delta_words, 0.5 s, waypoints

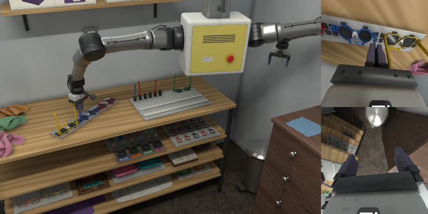R 745 714 1749, 0 100 0, 89 0 -45, 94. L -452 856 1432, -4 100 3, -54 0 -84, 5. Base. Camera 959, 0 51 86, 100 0 0

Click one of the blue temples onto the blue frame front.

R up 1 L down 1 open 16 B500500500
